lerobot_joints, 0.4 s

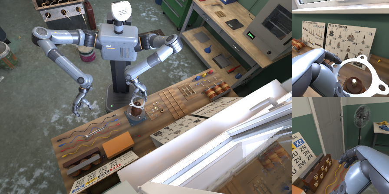R joints 112 82 -114 123 -131 63 -28, 578 -214 324, 55 34 -76, 52 -86 -1, 72, tips 17 2 124, 28 91 125, 6 91 124, -13 40 66. L joints 127 59 -122 129 -102 81 -2, 450 165 300, 44 -12 -89, -19 -98 4, 61, tips 17 6 124, 28 -99 125, 6 -45 63, -14 -43 57. Torso joints 743. Base. Camera 987 66 1344, -46 13 -88, 4 99 12
{"right_j1.pos": 112.2, "right_j2.pos": 81.8, "right_j3.pos": -113.5, "right_j4.pos": 123.0, "right_j5.pos": -131.2, "right_j6.pos": 62.6, "right_j7.pos": -27.8, "right_grip.pos": 75, "right_thumb_x.pos": 16.5, "right_thumb_y.pos": 2.4, "right_thumb_z.pos": 123.7, "right_index_x.pos": 27.6, "right_index_y.pos": 90.6, "right_index_z.pos": 124.6, "right_middle_x.pos": 5.6, "right_middle_y.pos": 90.7, "right_middle_z.pos": 124.3, "right_ring_x.pos": -13.1, "right_ring_y.pos": 40.3, "right_ring_z.pos": 66.4, "left_j1.pos": 127.4, "left_j2.pos": 59.4, "left_j3.pos": -121.8, "left_j4.pos": 129.4, "left_j5.pos": -102.5, "left_j6.pos": 80.9, "left_j7.pos": -2.4, "left_grip.pos": 64, "left_thumb_x.pos": 16.5, "left_thumb_y.pos": 5.6, "left_thumb_z.pos": 123.8, "left_index_x.pos": 28.3, "left_index_y.pos": -98.8, "left_index_z.pos": 125.2, "left_middle_x.pos": 5.6, "left_middle_y.pos": -44.9, "left_middle_z.pos": 62.9, "left_ring_x.pos": -13.6, "left_ring_y.pos": -43.1, "left_ring_z.pos": 56.6, "t1.pos": 743.4, "forward.pos": 0.0, "left.pos": 0.0, "turn_left.pos": 0.0}

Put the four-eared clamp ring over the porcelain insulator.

{"right_j1.pos": 112.2, "right_j2.pos": 81.8, "right_j3.pos": -113.5, "right_j4.pos": 123.0, "right_j5.pos": -131.2, "right_j6.pos": 62.5, "right_j7.pos": -27.9, "right_grip.pos": 75, "right_thumb_x.pos": 16.6, "right_thumb_y.pos": 2.7, "right_thumb_z.pos": 123.7, "right_index_x.pos": 27.2, "right_index_y.pos": 90.5, "right_index_z.pos": 124.5, "right_middle_x.pos": 5.6, "right_middle_y.pos": 90.9, "right_middle_z.pos": 124.4, "right_ring_x.pos": -13.3, "right_ring_y.pos": 40.2, "right_ring_z.pos": 66.5, "left_j1.pos": 123.3, "left_j2.pos": 56.5, "left_j3.pos": -122.3, "left_j4.pos": 126.4, "left_j5.pos": -102.4, "left_j6.pos": 79.5, "left_j7.pos": -4.3, "left_grip.pos": 48, "left_thumb_x.pos": 19.2, "left_thumb_y.pos": -14.5, "left_thumb_z.pos": 126.5, "left_index_x.pos": 26.4, "left_index_y.pos": -79.6, "left_index_z.pos": 127.2, "left_middle_x.pos": 5.6, "left_middle_y.pos": -44.9, "left_middle_z.pos": 62.8, "left_ring_x.pos": -13.5, "left_ring_y.pos": -43.2, "left_ring_z.pos": 56.7, "t1.pos": 743.4, "forward.pos": 0.0, "left.pos": 0.0, "turn_left.pos": 0.0}
